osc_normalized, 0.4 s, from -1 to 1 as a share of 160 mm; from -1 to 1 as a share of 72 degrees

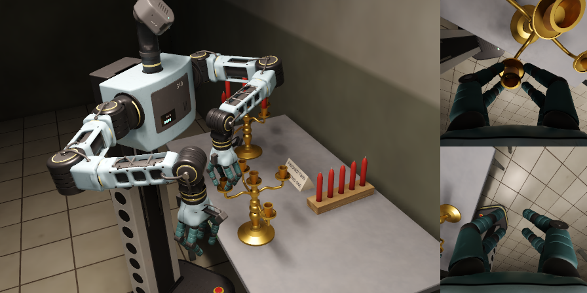R 473 -399 1089, 0 0 -100, -13 -99 0, 28, tips 19 -22 131, 19 22 131, -19 22 131, -19 -23 131. L 330 -49 1006, 0 0 -100, 98 -19 -1, 28, tips 18 22 131, 19 -22 131, -19 -23 131, -19 22 131. Base. Camera 993 -1059 1828, -48 72 -50, 85 52 -7

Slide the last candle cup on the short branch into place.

[0.000, 0.000, 0.000, 0.000, 0.000, 0.000, 0.50, 0.000, 0.000, 0.000, 0.000, 0.000, 0.000, 0.000, 0.000, 0.000, 0.000, 0.000, 0.000, -0.029, 0.007, 0.002, 0.000, 0.000, 0.000, 0.74, 0.000, -0.042, 0.000, 0.000, 0.051, 0.003, 0.000, 0.048, 0.001, 0.000, -0.053, 0.001, 0.000, 0.000, 0.000]
